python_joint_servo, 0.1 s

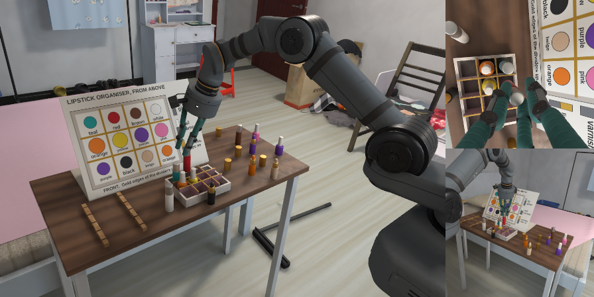R joints -15 2 50 69 -4 54 44, 732 204 891, 23 19 -95, 74 60 30, 25. Torso joints 718. Base. Camera -10 655 1375, 68 -55 -48, -60 -80 6
arm.servo_j([-0.261, 0.028, 0.869, 1.202, -0.064, 0.936, 0.760])
arm.gripper.move(0.025)
torso.move(0.718)
base.move(0.000, 0.000, 0.000)

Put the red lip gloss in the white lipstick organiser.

arm.servo_j([-0.257, 0.024, 0.870, 1.221, -0.041, 0.906, 0.739])
arm.gripper.move(0.017)
